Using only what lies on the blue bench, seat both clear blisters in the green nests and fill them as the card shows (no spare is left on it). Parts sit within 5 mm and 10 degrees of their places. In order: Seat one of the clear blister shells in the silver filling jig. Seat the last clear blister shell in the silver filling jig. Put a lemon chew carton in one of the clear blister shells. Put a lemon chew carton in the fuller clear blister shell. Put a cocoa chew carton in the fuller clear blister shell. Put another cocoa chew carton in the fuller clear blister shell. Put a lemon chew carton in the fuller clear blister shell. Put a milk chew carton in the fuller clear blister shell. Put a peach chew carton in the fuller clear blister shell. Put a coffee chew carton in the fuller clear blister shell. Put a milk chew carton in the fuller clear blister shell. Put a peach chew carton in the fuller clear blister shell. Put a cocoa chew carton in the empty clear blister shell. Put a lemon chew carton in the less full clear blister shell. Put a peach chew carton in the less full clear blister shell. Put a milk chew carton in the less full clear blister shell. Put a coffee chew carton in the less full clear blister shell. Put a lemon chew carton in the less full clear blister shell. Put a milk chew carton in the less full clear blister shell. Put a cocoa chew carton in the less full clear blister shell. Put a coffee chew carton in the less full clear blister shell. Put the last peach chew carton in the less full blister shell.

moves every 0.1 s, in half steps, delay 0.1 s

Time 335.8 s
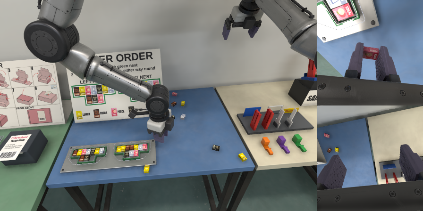C539 R579564436498593537600500506094e610548348 L495631363501600500540500592025e432533367

L390500462500478500500e447446479
L390500470500478500500e451446480
L389500474500478500500e456448481
L387500478500478500500e462450483
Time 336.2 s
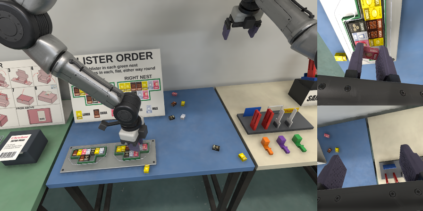C539 R579564436498593537600500506094e610548348 L472631354501600500525500597025e421522361

L386500480500478500500e466452484
L388500484500478500500e472456487
L400502489500478500500e479466488
L416506492499478502500e486476488
